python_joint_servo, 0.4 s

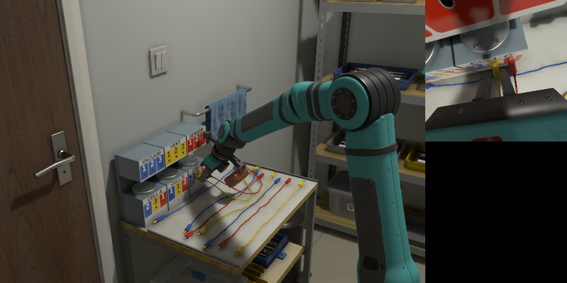R joints 6 11 110 26 31 137, 827 -26 61, 51 17 -84, 32 -95 0, 20. Base. Camera -283 763 769, 74 -55 -39, -61 -79 -2
arm.servo_j([0.099, 0.192, 1.919, 0.450, 0.540, 2.383])
arm.gripper.move(0.020)
base.move(0.000, 0.000, 0.000)

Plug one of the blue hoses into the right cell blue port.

arm.servo_j([0.103, 0.146, 1.948, 0.443, 0.558, 2.388])
